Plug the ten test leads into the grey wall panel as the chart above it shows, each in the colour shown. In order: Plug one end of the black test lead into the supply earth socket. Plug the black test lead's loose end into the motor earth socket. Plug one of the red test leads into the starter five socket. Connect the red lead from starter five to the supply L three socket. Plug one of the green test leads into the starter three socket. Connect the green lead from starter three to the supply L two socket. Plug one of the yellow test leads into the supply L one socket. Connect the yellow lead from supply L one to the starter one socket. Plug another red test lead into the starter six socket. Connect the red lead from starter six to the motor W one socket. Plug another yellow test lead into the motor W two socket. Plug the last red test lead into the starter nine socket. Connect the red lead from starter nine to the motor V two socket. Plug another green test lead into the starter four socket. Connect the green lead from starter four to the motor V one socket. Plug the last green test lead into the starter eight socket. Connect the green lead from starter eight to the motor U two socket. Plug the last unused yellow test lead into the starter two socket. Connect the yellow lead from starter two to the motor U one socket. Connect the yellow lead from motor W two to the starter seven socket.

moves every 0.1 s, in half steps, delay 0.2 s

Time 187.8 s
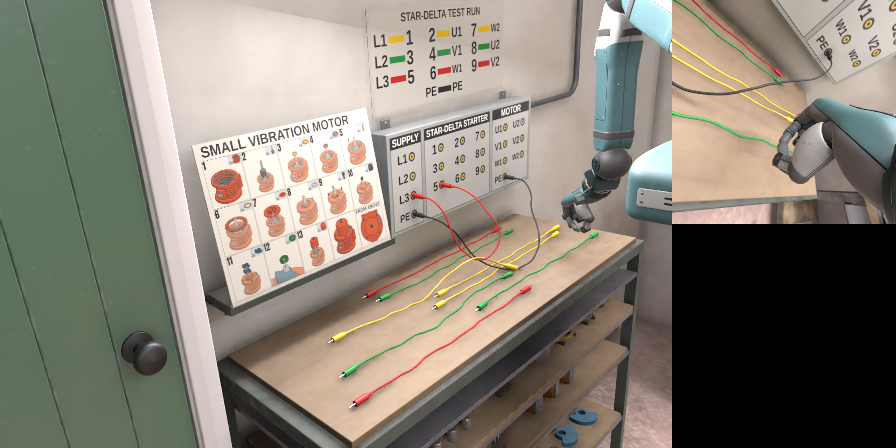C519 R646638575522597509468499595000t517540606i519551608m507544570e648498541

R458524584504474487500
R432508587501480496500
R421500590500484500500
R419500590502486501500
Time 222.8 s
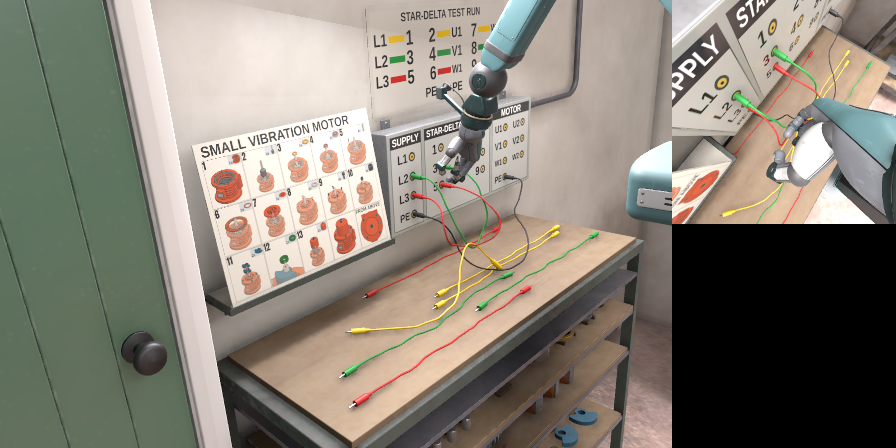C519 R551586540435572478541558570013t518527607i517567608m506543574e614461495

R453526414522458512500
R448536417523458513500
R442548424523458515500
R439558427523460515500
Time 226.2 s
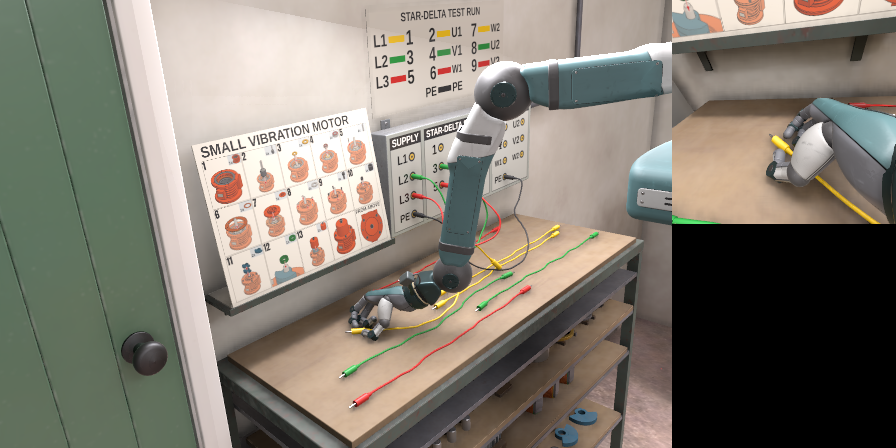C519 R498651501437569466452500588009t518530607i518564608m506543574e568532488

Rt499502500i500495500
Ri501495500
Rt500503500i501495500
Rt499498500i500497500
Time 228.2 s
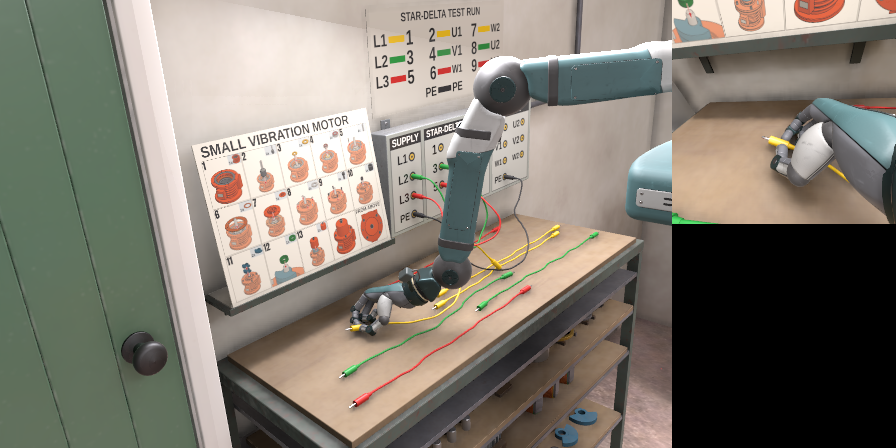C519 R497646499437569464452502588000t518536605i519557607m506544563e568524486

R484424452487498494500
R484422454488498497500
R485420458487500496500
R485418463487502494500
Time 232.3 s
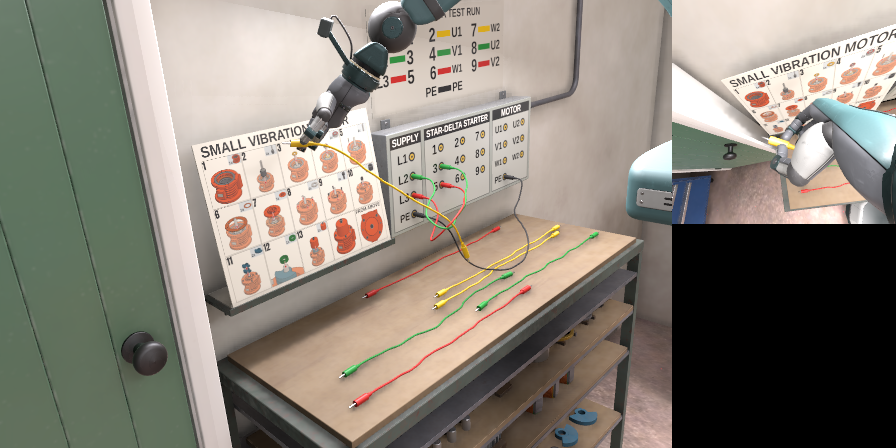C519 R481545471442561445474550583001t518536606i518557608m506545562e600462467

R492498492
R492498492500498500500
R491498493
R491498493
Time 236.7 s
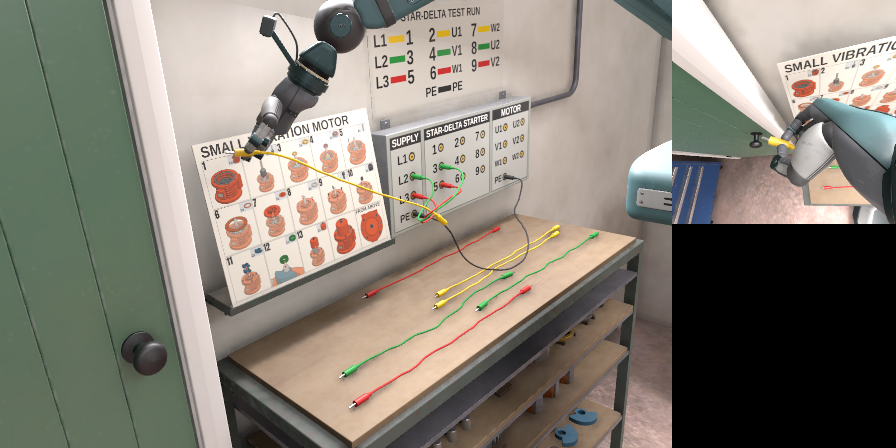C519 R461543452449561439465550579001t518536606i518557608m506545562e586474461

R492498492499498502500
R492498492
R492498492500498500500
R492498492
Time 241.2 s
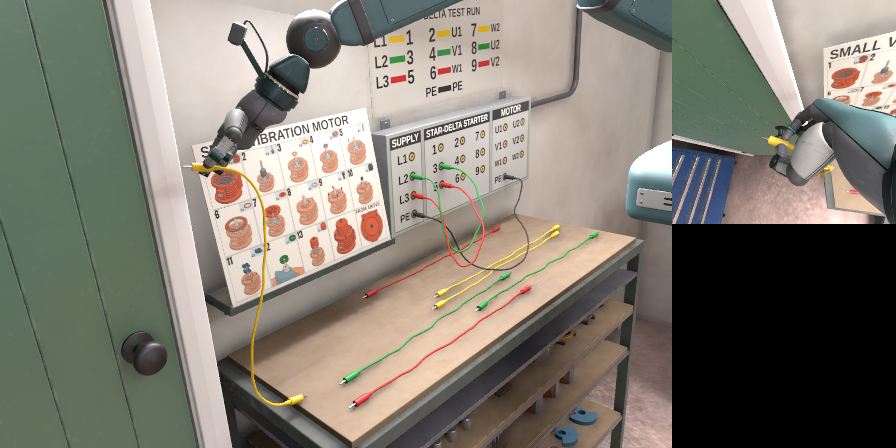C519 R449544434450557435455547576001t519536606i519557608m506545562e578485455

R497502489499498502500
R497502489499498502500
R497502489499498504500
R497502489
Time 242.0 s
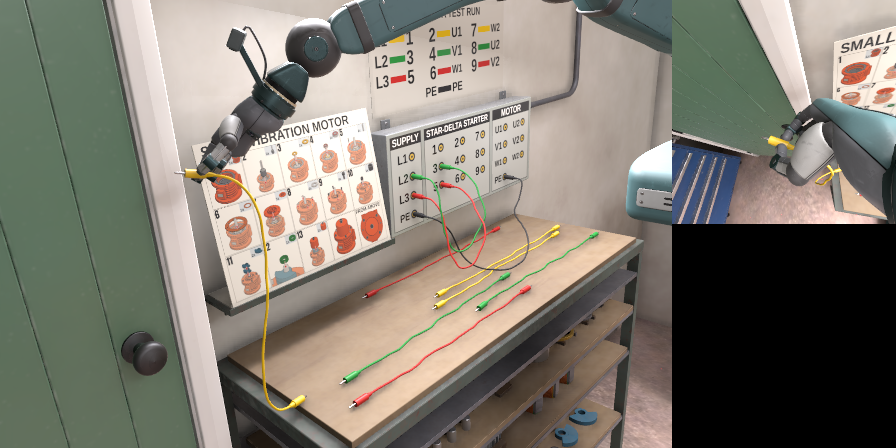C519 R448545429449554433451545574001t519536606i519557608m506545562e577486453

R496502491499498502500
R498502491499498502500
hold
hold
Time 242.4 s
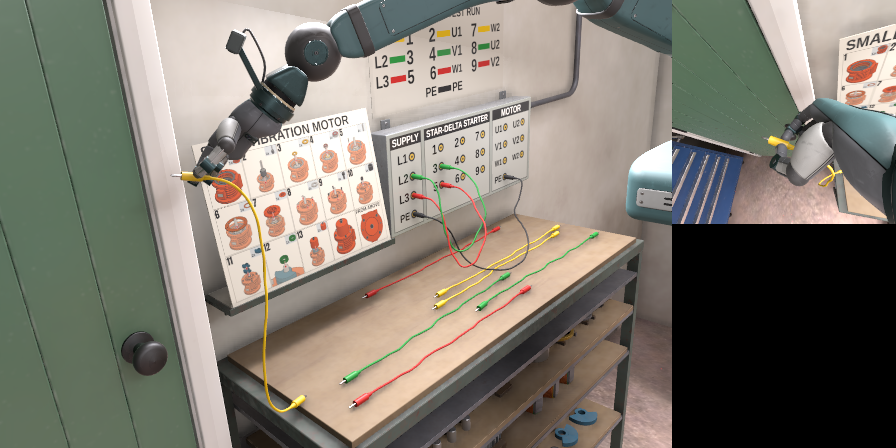C519 R447545428449553433449545574001t519536606i519557608m506545562e577487453

hold
hold
R499500502500500500500
hold
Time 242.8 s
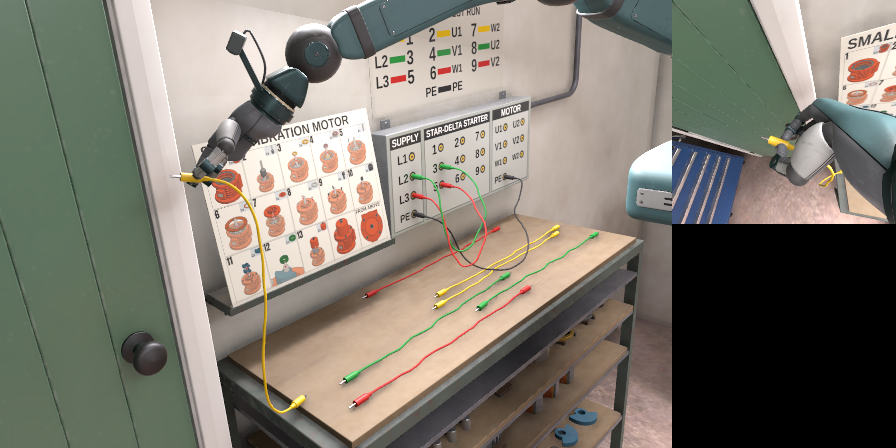C519 R447545427449553433449545574001t519536606i519557608m506545562e577487453

hold
R517496521499504498500
R536492543495510495500
R556486567494516492500
R568484583493520488500i501494496
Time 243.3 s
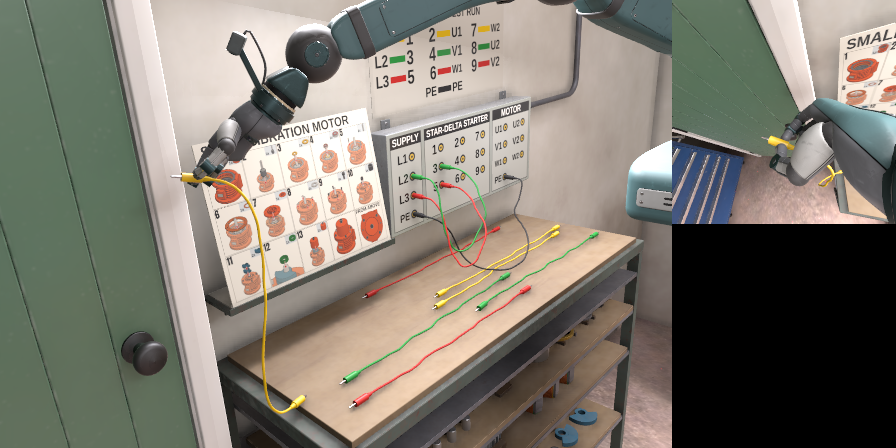C519 R449545430448553433452546575001t519536606i519557608m506545562e579483454

R573484591494522486500i501493496
R574486593493522488500t501507497i502492495
R574486593491524487500t501508496i502491494
R574486593491524487500t501510496i502490494
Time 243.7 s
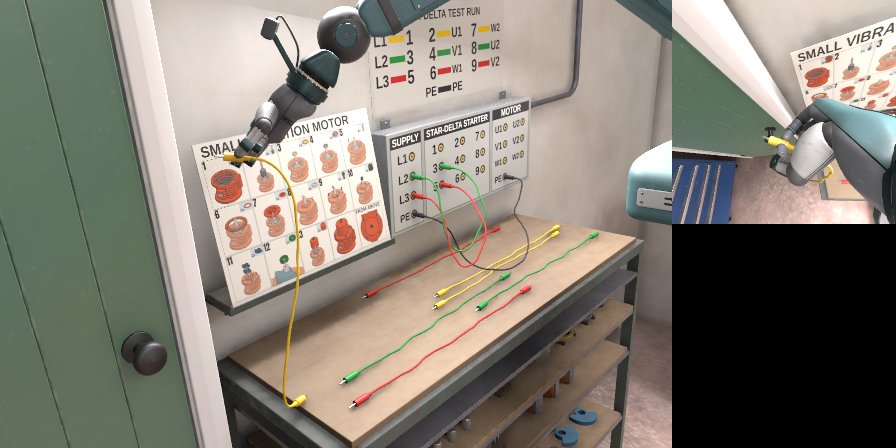C519 R463542447443554438466553578001t519536606i518557608m506545562e590469461

R574488593493524488500t501511495i502488493
R576496594493524488500t501512494
R576506592492524490500i503487492
R577514588494524492500
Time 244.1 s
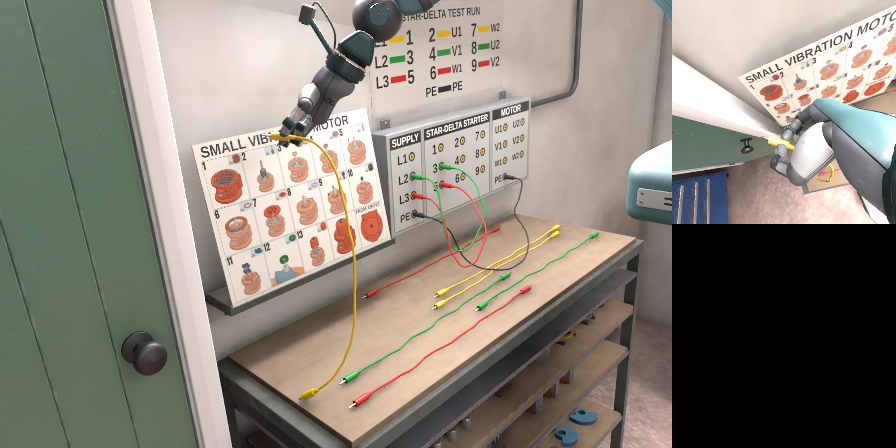C519 R478539467437555446485560579000t518536606i518557608m506545562e601460466

R578524586496522493500
R579532584498522493500
R579538584497522495500
R579538582497522495500
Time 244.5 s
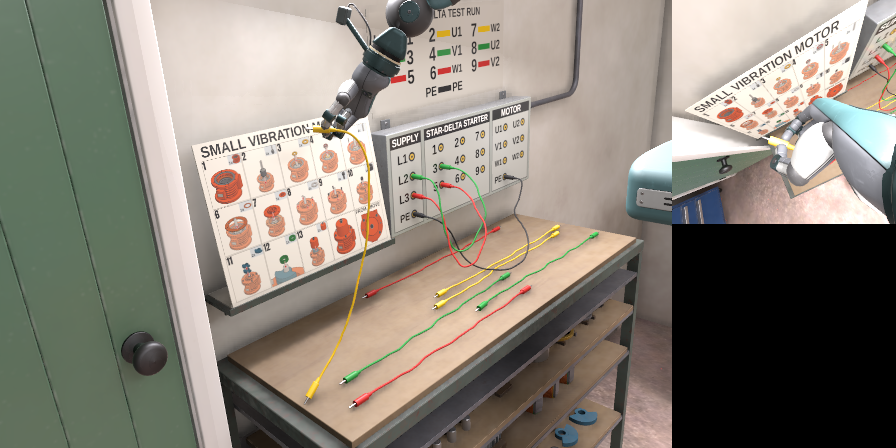C519 R495543485431557455501563577000t518536606i518557608m506545562e610455470

R581538582497522495500t501510495i502489493
R581536582497524497500t502511494i503488493
R579538582497524497500t502512494
R579538582497524495500
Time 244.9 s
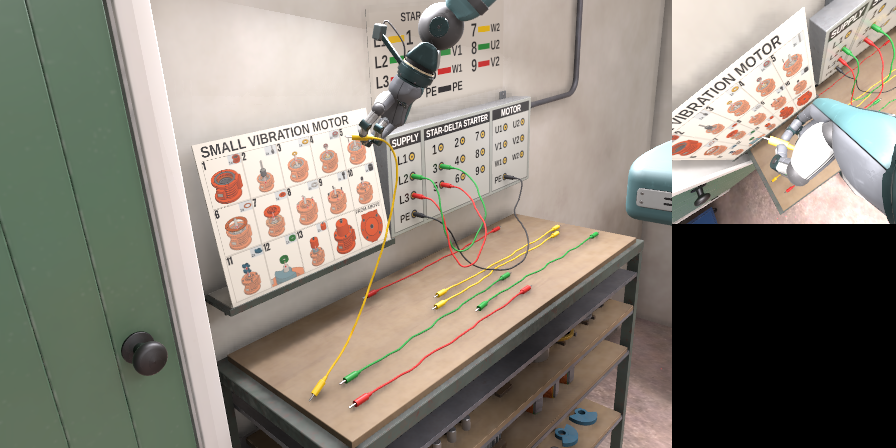C519 R511551502426558465515565574000t518536606i518557608m506545562e617453474

R579538582497526495500
R581538582497528497500
R581536582497528497500
R581536582497528497500
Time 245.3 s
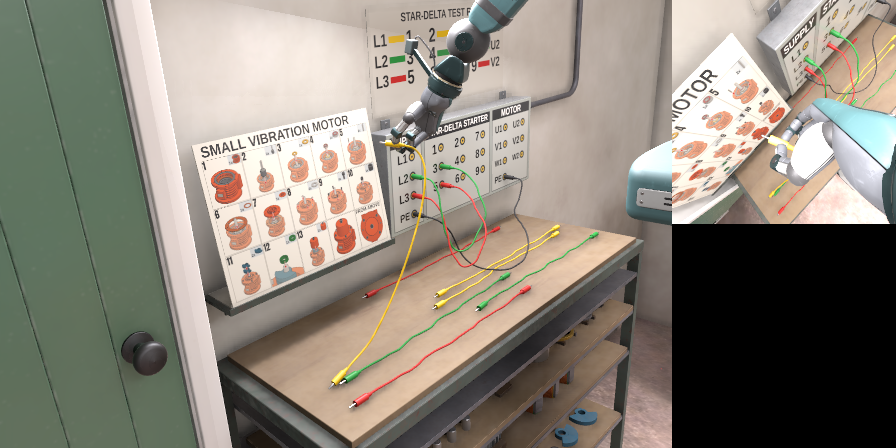C519 R527559518422558477530567568000t519536606i518557608m506545562e620452478

R581538582497528497500
R580538584497528497500
R574538587497528497500
R561536587496526499500
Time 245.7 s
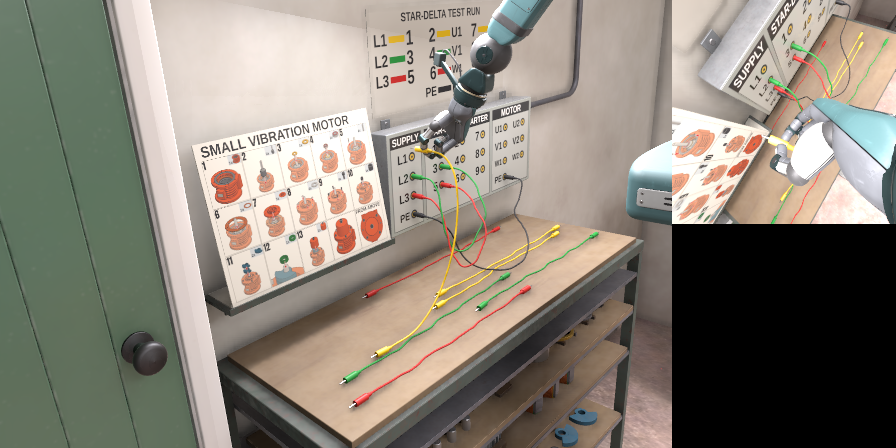C519 R544567535420559492544568559000t519536606i519557608m506545562e622453484

R530532587496522499500
R497524584498514499500
R479518569
R474510551500502500500
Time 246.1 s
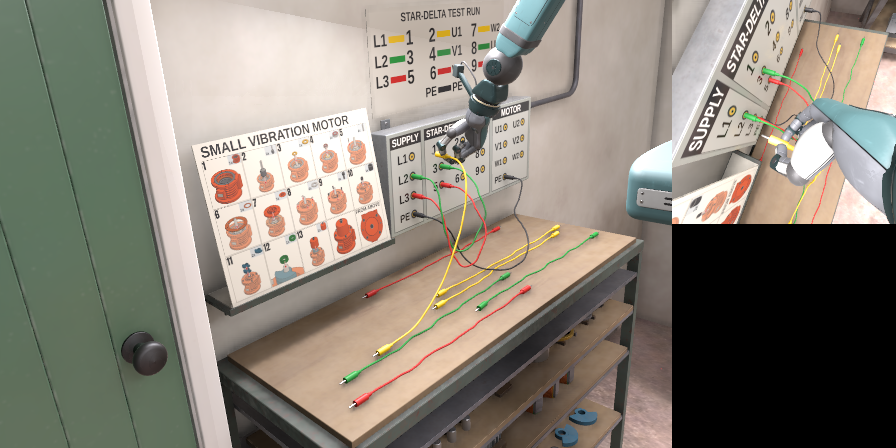C519 R552574553420560504554569548000t519536606i519557608m506545562e619458494

R478504533
R486502521t501508496i502491494
R493502511t500505498i501494496
hold
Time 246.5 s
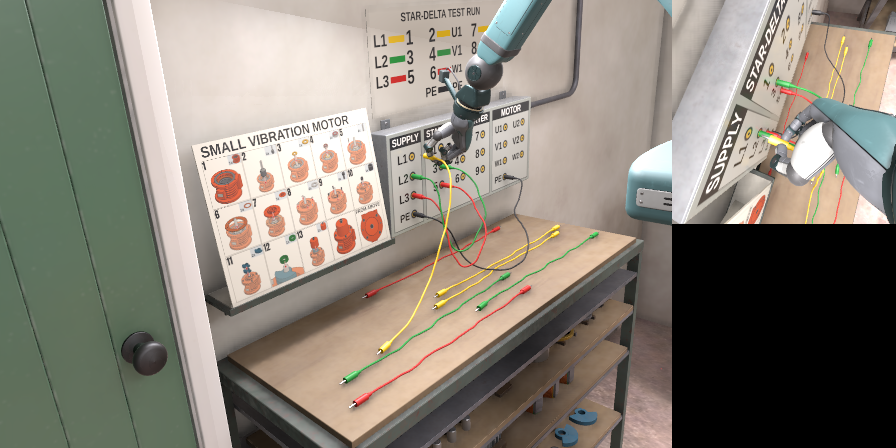C519 R547576562420560505555569547000t519536606i519557608m506545562e615462499

hold
R500498500500500500500t501505498i501494497
hold
hold
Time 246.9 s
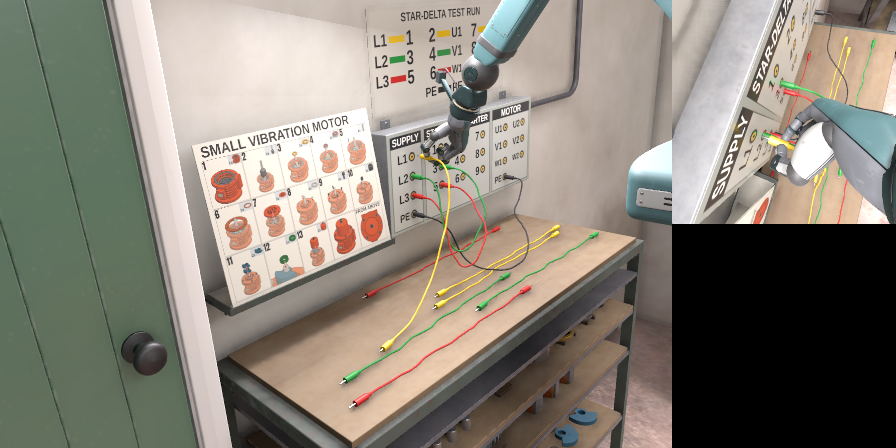C519 R547577563420560505555569547000t518536606i518557608m506545562e615462499

R499498504498494493500
R493496511494484484500
R492496512493480481500
R493496511494484486500
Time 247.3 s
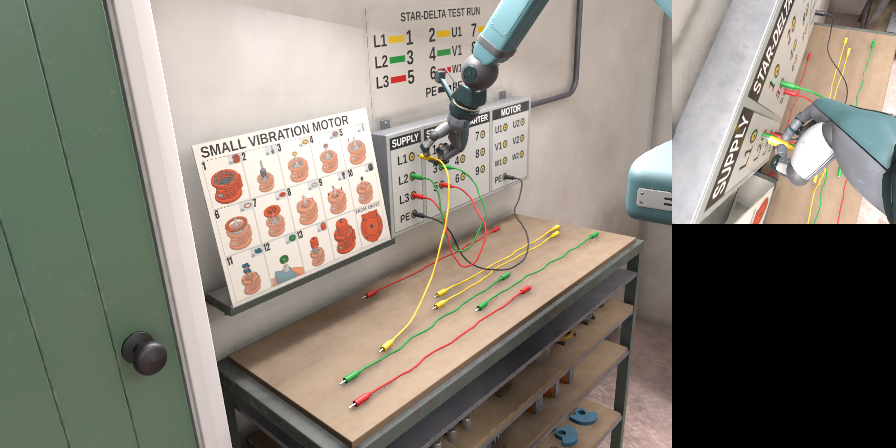C519 R546576564422563502556567548000t518536606i518557608m506545562e614463500

R494496507498490491500
R495498505
R496502505
R495502505500500500500
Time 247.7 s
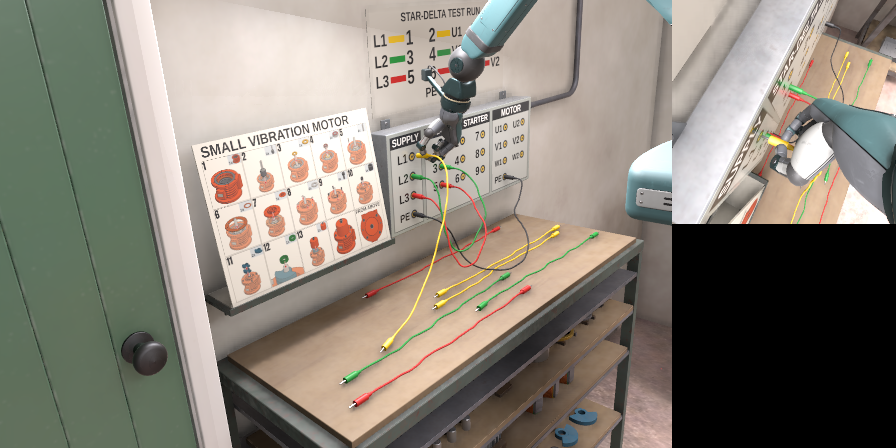C519 R545576565428569492557564552000t518536606i518557608m506545562e613465502

Rt501506497i501493496
R493502504t502507497i502492496
R491506504t502508496i502491495
R487508503t502510495i502490494
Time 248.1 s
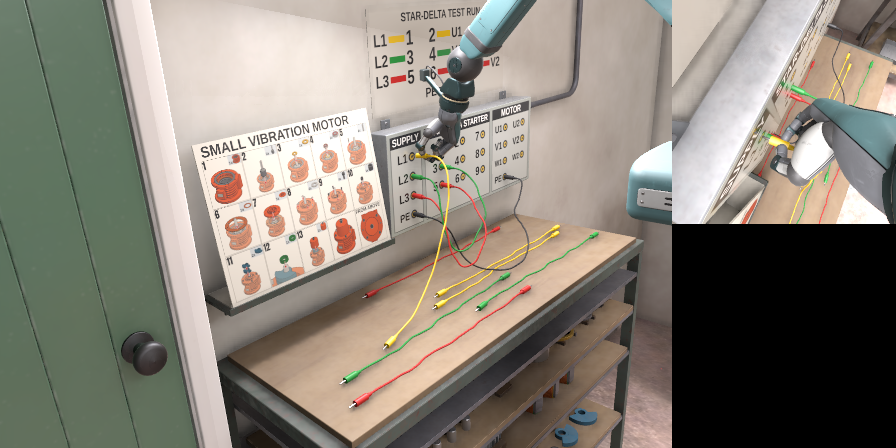C519 R545576566429570492556564552000t518536606i518557608m506545562e612465502

R492508500t501511495i502488493
Rt501512494i502487492
hold
Rt501508496i501491495
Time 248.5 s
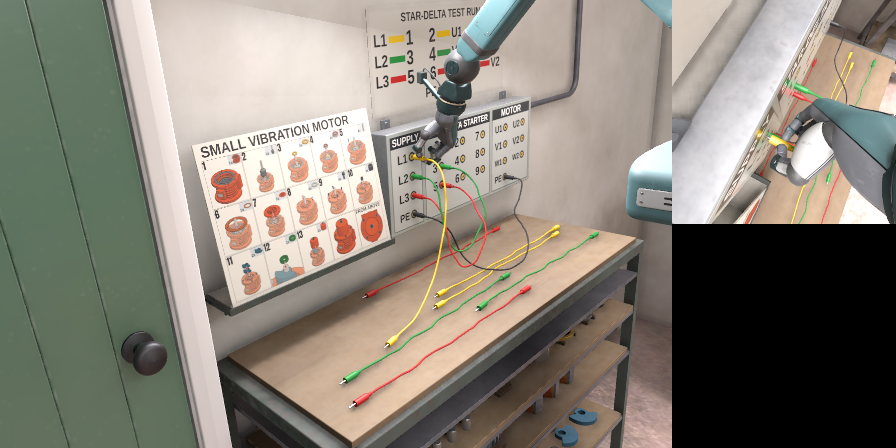C519 R543578566428569492556564552000t518536606i519556608m506545562e611466503

Rt501510495i500489493
R498498499
Rt502511494i503489493
R499498502t502512494i503488493
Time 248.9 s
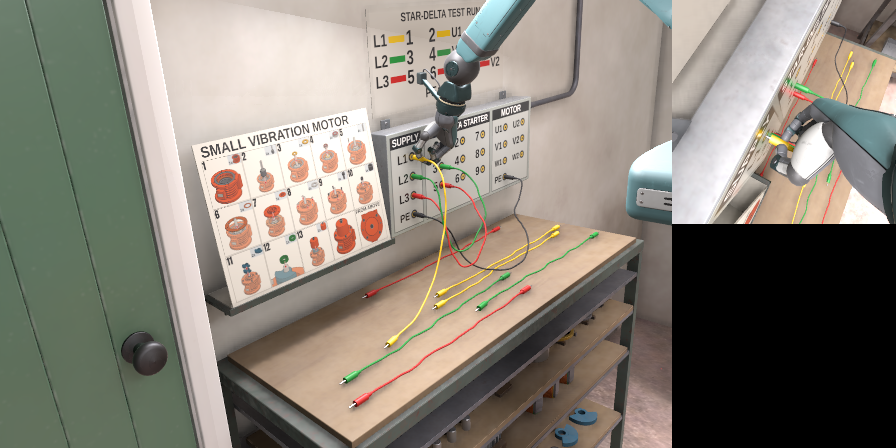C519 R543578566428569492556564552000t518536606i518556608m506545562e611466503

R499496504t501512493i500487491
R494494507t501515492i499483487
R492496506t502512493i502486490
R489496509t502513492i502485489
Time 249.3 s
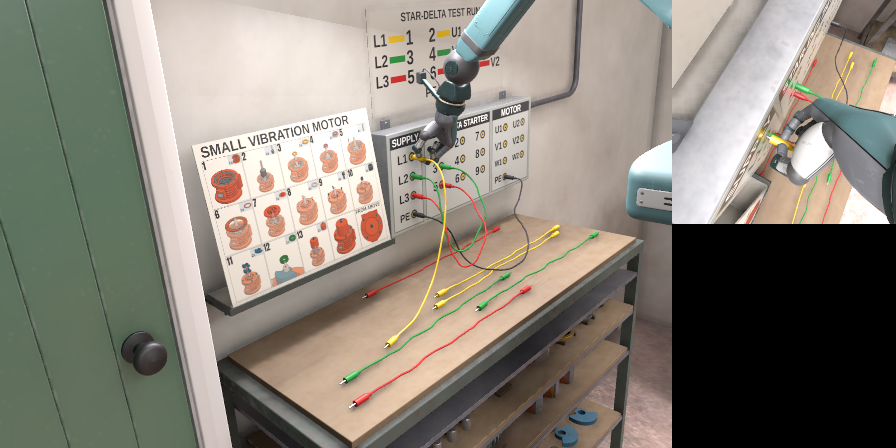C519 R543577566429569492556564552000t518537606i520557609m506545562e611467503

R487498511t503516491i503482487
R487496511t504518489i504480485
R489496509t504521486i505479483
R492496508t505523484i506477481
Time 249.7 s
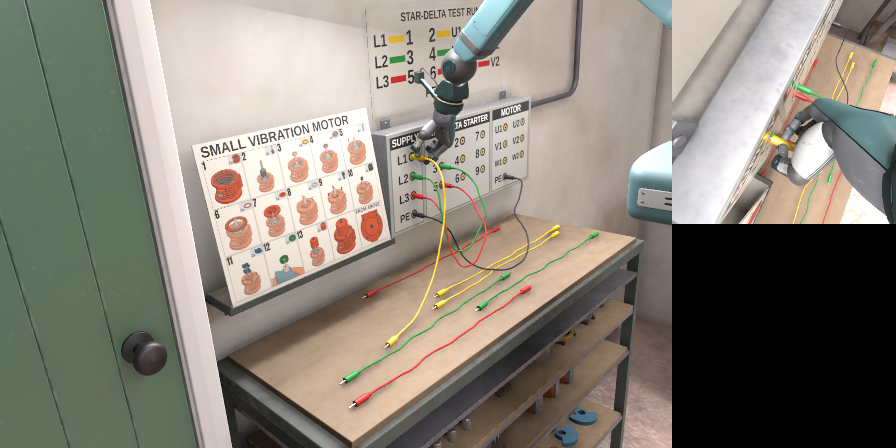C519 R541577567429569492557564552000t517537606i518557608m506545562e610468504

R493494504t505524484i506476480
hold
hold
R495496503t505520486i506478483
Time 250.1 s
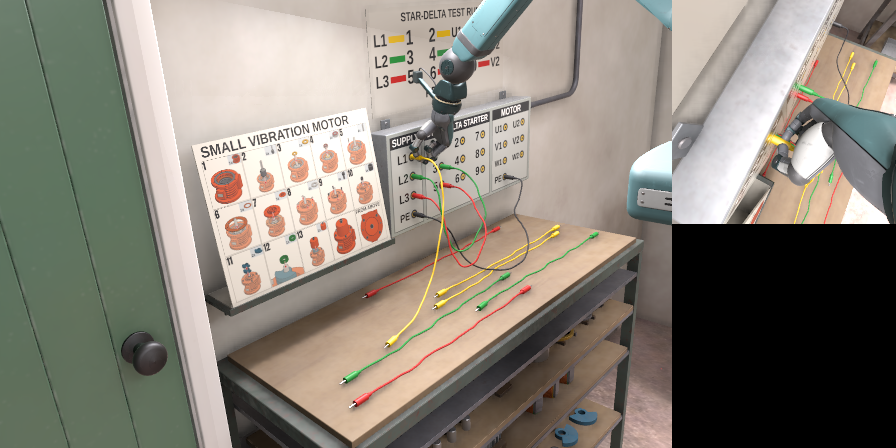C519 R541577568429569492557564551000t517537606i518558609m506545562e610468504

R498496501t502509495i502489494
R500498500t500499500i500501500
Rt500497500i500503500
Rt500495501i500504500
Rt500490501i499509499m500499504
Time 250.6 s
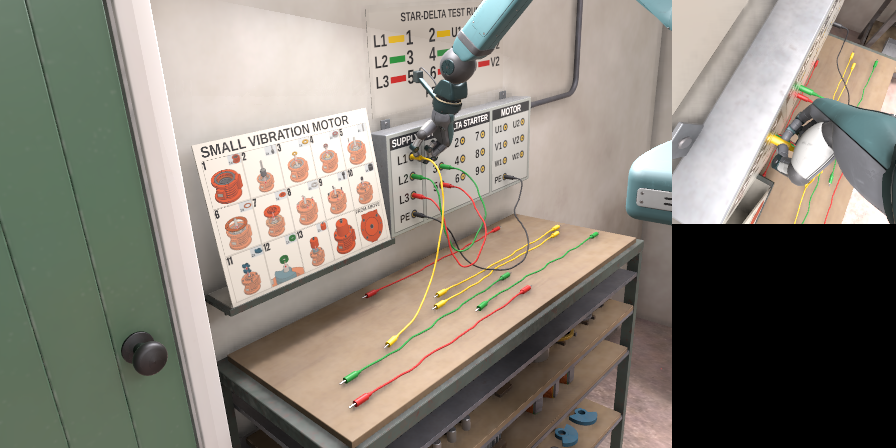C519 R541577568428569492556564552001t517536606i518560609m506545562e611467504

Rt500493500i499509498m500498507
Ri499504499m500498507
R502498501m500500506
R509492498i500498500m500500505
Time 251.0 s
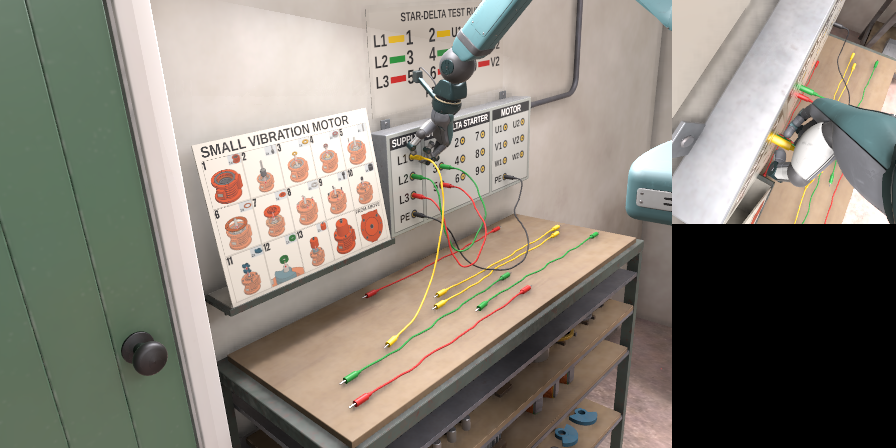C519 R541577568428569492556564552013t517528606i517568607m506543569e611467504

R523486492500502500500
R548480468500504500500
R567472444500502500500
R561454430504492499500
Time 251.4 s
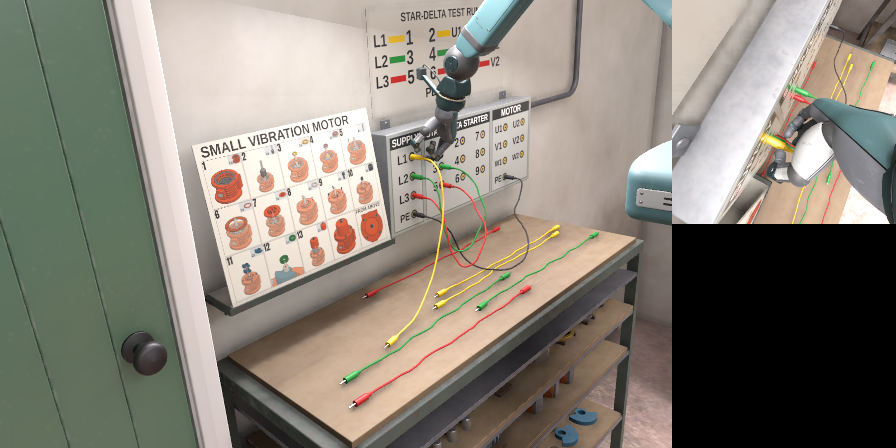C519 R546574565428569493557564551012t517527606i517567608m506543574e614463501

R537438425507480498500
R503442428511466497500t501505499i501495499m500500499
R475460433513456497500t500501500i500499500m500500501
R460498435516454496500t501507498i501493498m500500499
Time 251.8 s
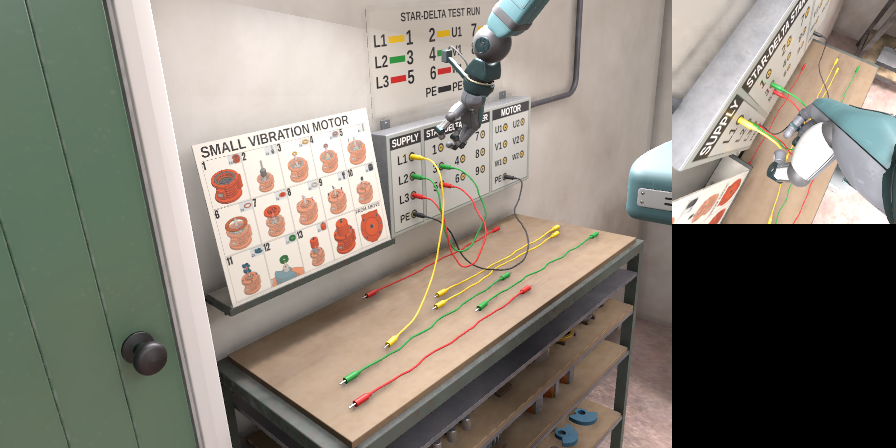C519 R554563550430570488550561562011t517529606i517565607m506543573e625453488

R458534434517452498500t500499500i500500501m500500501
R458562434517452498500t500498501i500501501
R458576434517452498500
R458584433517454498500t500499501
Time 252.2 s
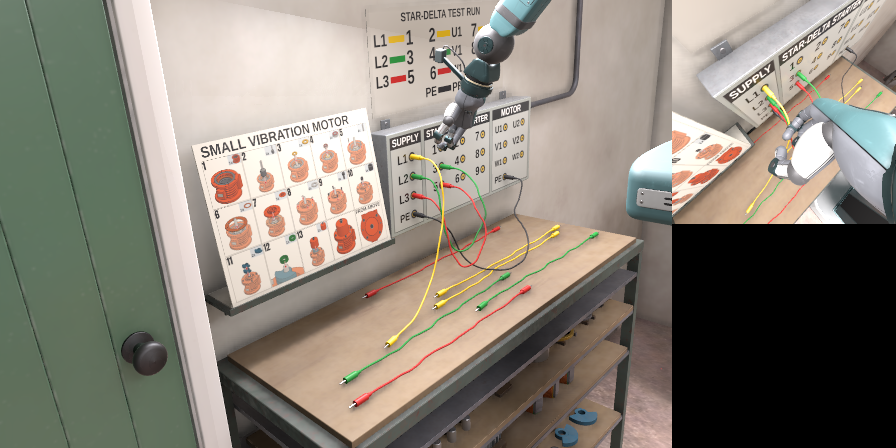C519 R547569537438574474526551582008t518530606i518563608m506543574e622453485

R458590433519454499500
R460592435519454499500
R460592435520454501500
R460592435520456501500
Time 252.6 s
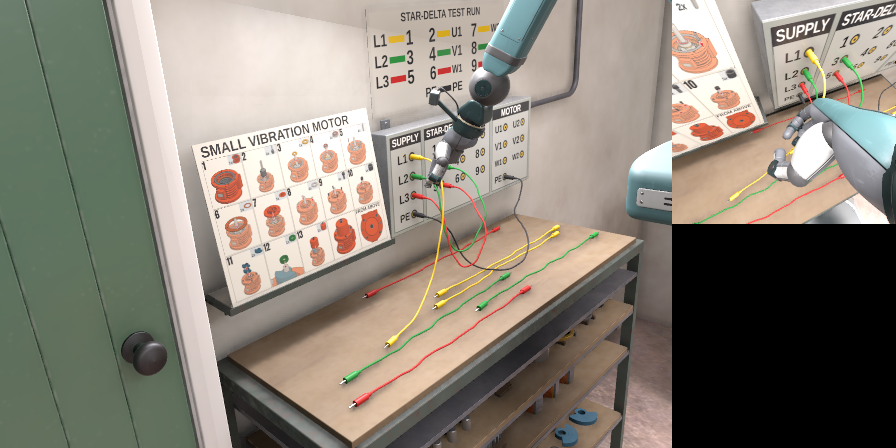C519 R539587523450579465496539592009t518530607i518564608m506543574e608461489

R460594433520456501500
R460594435520456501500
R460594435520456501500
R460592433522456502500
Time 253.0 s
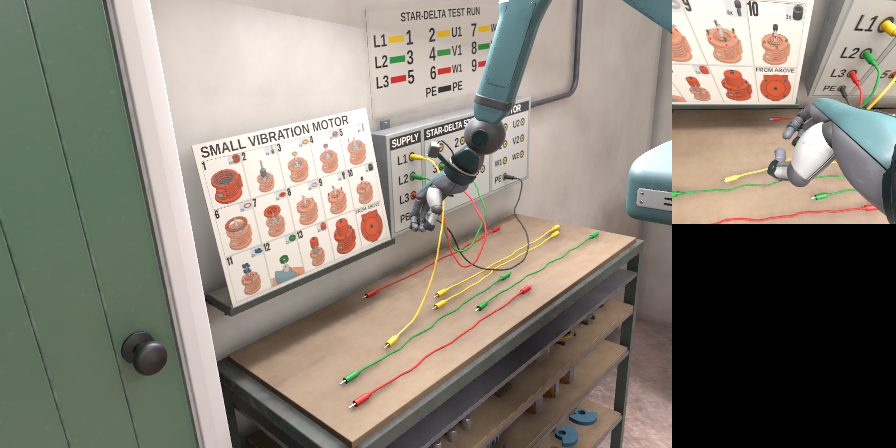C519 R531607509462585463466525591009t518530607i518564608m506543574e592475490

R460592433522456504500
R460594433522458504500
R462592436522460504500
R468576443518466503500
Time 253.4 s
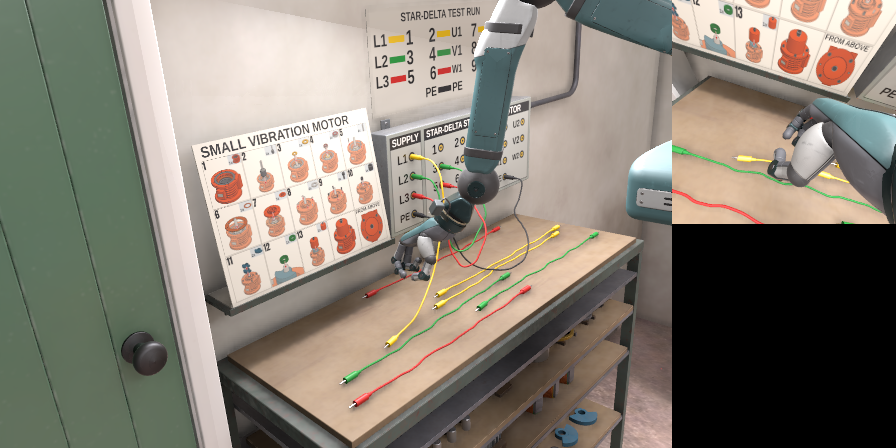C519 R524627496473590466438510578009t518530607i518564608m506543574e577492487

R477558456514474502500
R483540470510482503500
R489528480507488504500
R494514490504494501500
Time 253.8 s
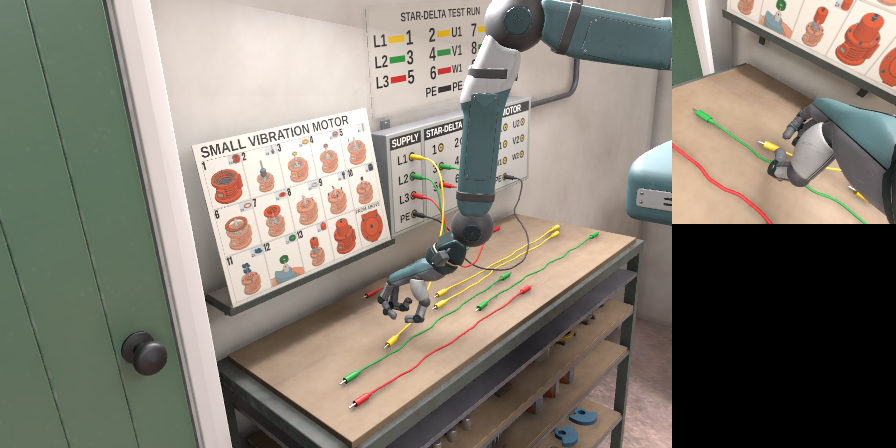C519 R519640487478593471423502564009t518530607i518564608m506543574e570505482

R499504496
hold
hold
R488520513499502502500
R478540527499504502500
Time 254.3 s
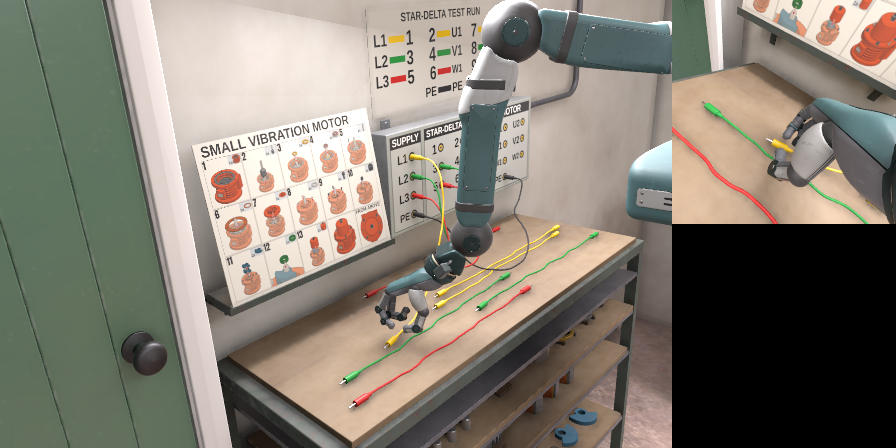C519 R518642485478594472422500562009t518530607i518564608m506543574e570507481

R483542524500504500500
R492532514
R498520506
R501514502
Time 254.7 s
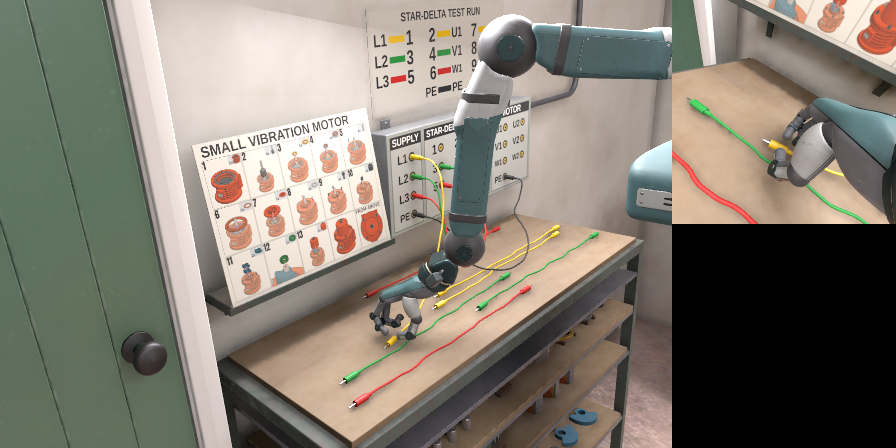C519 R514649489477594473423500564009t518530607i518564608m506543574e568516483

hold
hold
Rt499505500i500495500
hold
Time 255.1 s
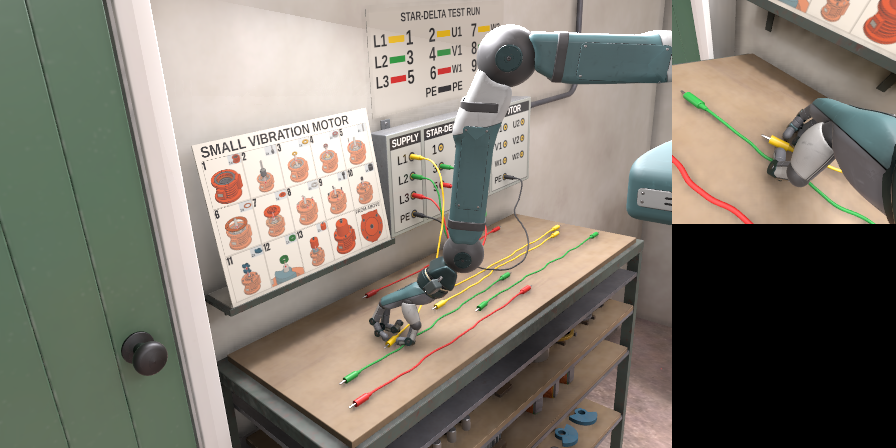C519 R515651489477594473423500564009t518529606i518564608m506543574e568517483

Ri501495500
Ri501495500
Ri501495500
Rt499504500i500495500
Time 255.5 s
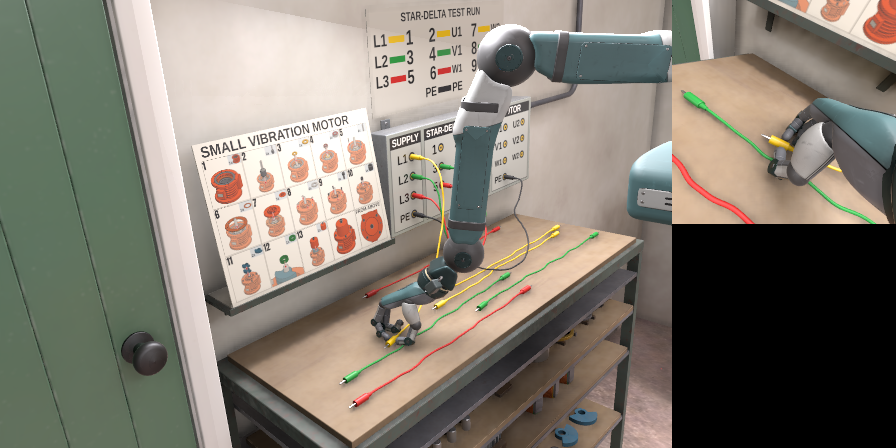C519 R515651489477594473423500564005t518531607i518559608m506543574e568517483

Rt500500499i500499499
Rt500506497i501495497m500500498
Rt501511495i502490494m500500497
R500504500t501514494i503488493m500500497
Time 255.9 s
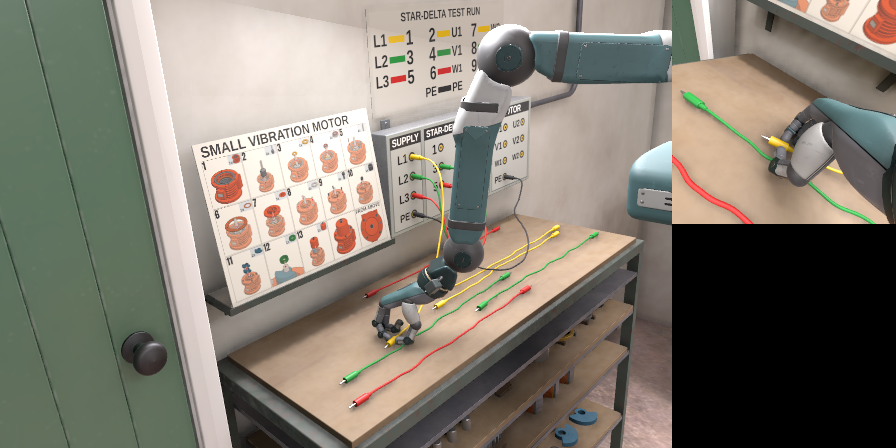C519 R515651490477594473423500564002t518532606i519556608m506543574e568517483

Ri502488493m500500497
Rm500500497
Rt501513494m500500497
Rm500500497
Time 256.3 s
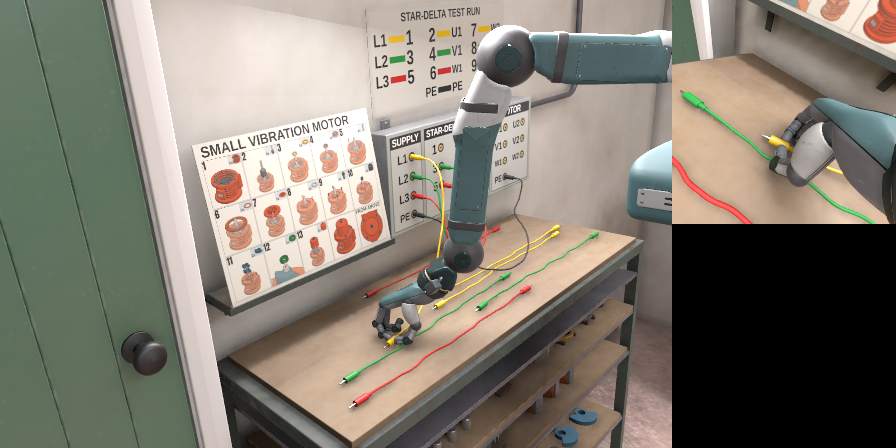C519 R515651490477594473423500564000t519534606i519555607m507543570e568517483

hold
Rm500500497
hold
R500502500
R500496500i501487493m500501498
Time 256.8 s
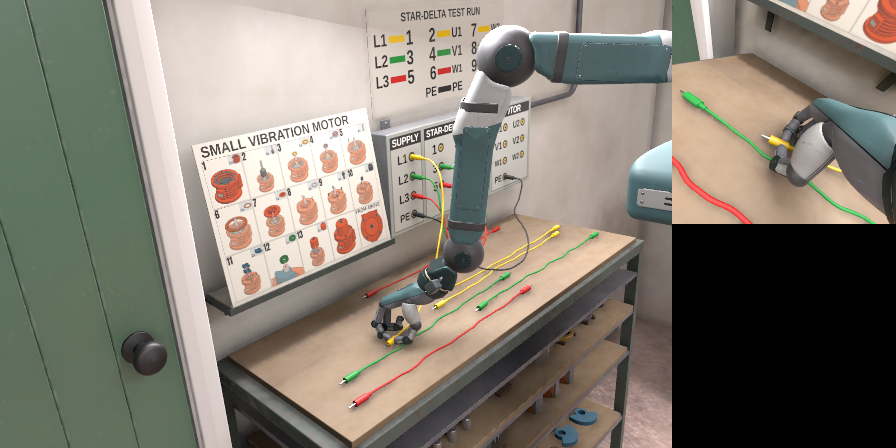C519 R515651490477594473423500564000t519534606i520555608m507543565e568517484

R500482500
R503454505498502499500t501512494i501489493
R509426511496506499500t500508496i500492496m500501499
R525410530490516497500t500506497i500494497
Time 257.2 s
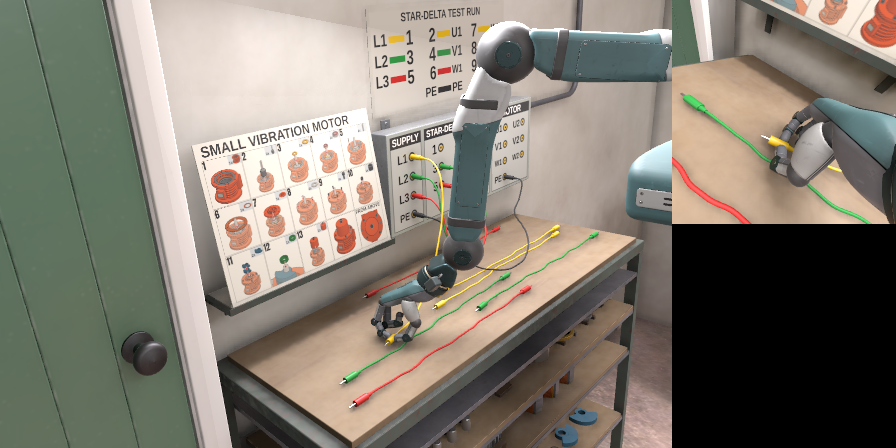C519 R515647490477594473423500564000t518534607i520554608m507544563e569513484

R539406546487526494500t500508496i501492496
R546406558483532493500t501509495i502491494
R551408562483534493500t501510495i502490494
R553408562483536493500t501512494i502489493
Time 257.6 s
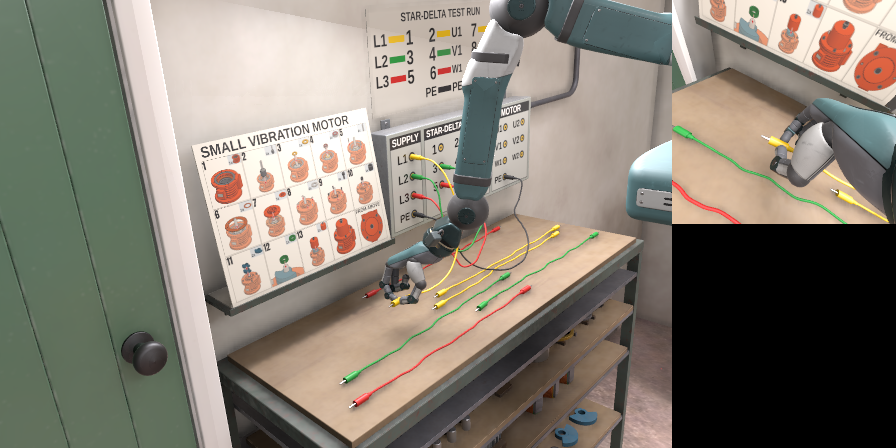C519 R522627498475592469435508576001t518534607i519555608m507545563e577493487

R553408564483536495500t502513493i503488492
R553408564483538495500i502487492
R554410567483538495500
R558412570481540493500
